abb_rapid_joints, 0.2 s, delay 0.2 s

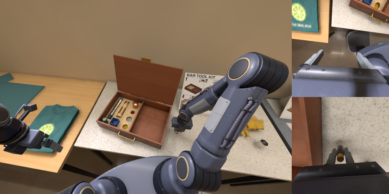R joints 17 27 -7 134 -54 19 51, 300 -297 57, 0 0 -100, -38 -93 0, 26. L joints 7 -15 -4 119 -22 73 -25, 272 330 301, 0 0 -100, -34 -94 0, 110. Torso joints 576. Base. Head -14 50. Camera 47 -19 765, 62 -15 -77, -24 -97 0
T_ROB_R: MoveAbsJ [16.9,26.9,-6.7,133.5,-53.6,19.1,50.6], vmax, fine, tool0;
T_ROB_R: g_MoveTo 26.5;
T_ROB_L: MoveAbsJ [6.5,-14.9,-4.5,119.4,-22.0,72.8,-24.9], vmax, fine, tool0;
T_ROB_L: g_MoveTo 110.0;
Set_torso [575.9];
Set_base [0.0,0.0,0.0];
Set_head [-13.9,50.0];

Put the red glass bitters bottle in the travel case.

T_ROB_R: MoveAbsJ [12.1,16.4,6.2,126.8,-35.2,39.9,46.9], vmax, fine, tool0;
T_ROB_R: g_MoveTo 20.5;
Set_base [0.3,0.1,0.0];
